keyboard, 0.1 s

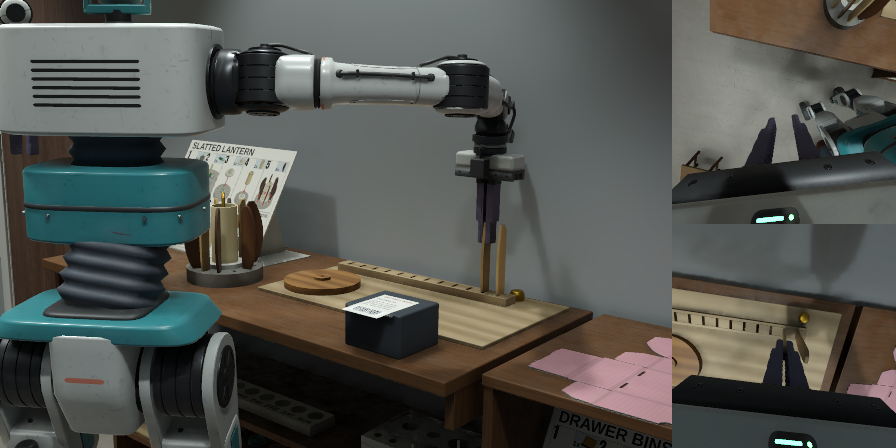R 298 345 1630, 0 100 0, 74 0 -67, 5. L -613 174 1658, 0 100 0, 92 0 -39, 30. Base. Camera 482, 0 19 98, 100 0 0

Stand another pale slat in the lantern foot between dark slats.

R> r12 x5
